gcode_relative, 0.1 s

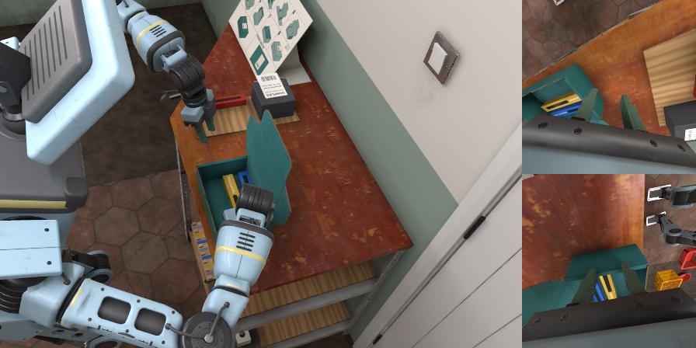R 511 -116 86, 0 27 -96, -100 -1 0, 45. L 499 197 120, 20 -16 -97, 63 78 1, 41. Base. Camera 286 -687 1120, 25 56 -79, 94 -32 8

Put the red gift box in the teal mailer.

T1 G91 G1 X0.0 Y0.0 Z0.0 A0.0 B0.0 C0.0 S44.8
T2 G91 G1 X2.8 Y22.7 Z-2.4 A0.0 B0.2 C4.3 S41.3
